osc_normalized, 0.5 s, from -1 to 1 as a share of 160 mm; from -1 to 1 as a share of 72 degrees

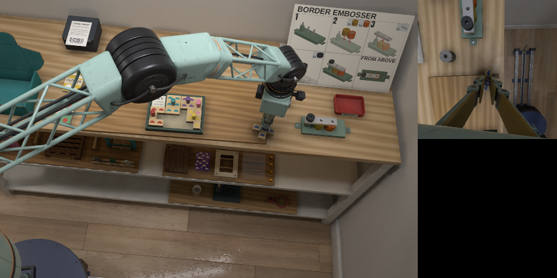R 355 -986 68, 0 0 -100, -93 38 0, 15. Base. Camera -320 -619 1375, 44 -11 -89, -14 -99 5

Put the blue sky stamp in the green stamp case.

[0.140, 0.515, 0.346, -0.002, -0.007, 0.042, 0.91, 0.000, 0.000, 0.000]
